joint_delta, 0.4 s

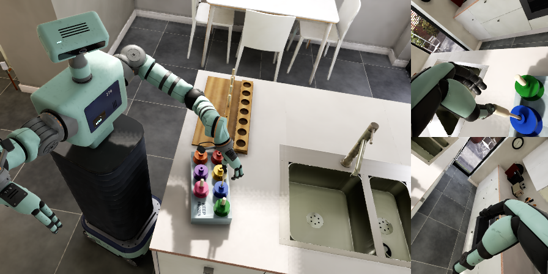R joints -18 106 70 93 149 -127 60, 313 -466 503, 0 0 -100, 100 0 0, 81, tips 13 -10 103, 18 89 104, 3 90 105. L joints 68 19 -33 78 67 -107 69, 595 34 214, 0 0 -100, -98 20 0, 26, tips 13 -20 104, 20 -59 105, 5 -59 105. Torso joints 356. Base. Camera 728 -578 1160, -24 59 -77, 89 46 8

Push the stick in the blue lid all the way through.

R499503497497497506495500 L452494473493440574472501t500501500i500500500m500500500 B500500500
